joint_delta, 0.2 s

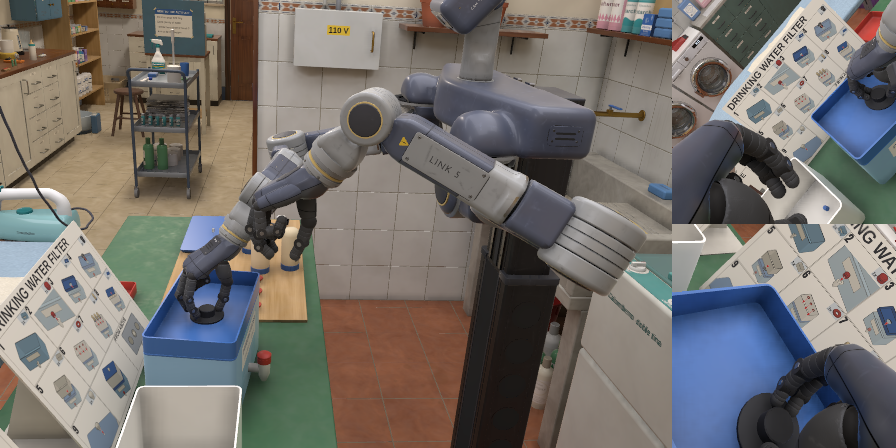R joints 4 75 -89 80 43 -67 60, 524 105 162, 0 0 -100, 92 38 0, 30, tips 15 25 124, 24 70 125, 6 69 125, -10 43 56, -22 42 51. L joints 95 97 -61 112 107 -76 3, 389 330 387, 1 0 -100, -94 34 -1, 20, tips 15 -29 124, 24 -65 125, 7 -64 125, -10 -40 66, -21 -39 59. Torso joints 653. Base. Camera 405 1115 740, -11 -92 -37, -99 9 6

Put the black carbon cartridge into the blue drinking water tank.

R498499500498500500500516t500489500i500506500m500507500r500499503l501498505 L500500500500500500500501t500500500i500500500r500500499l500500500 B500500500
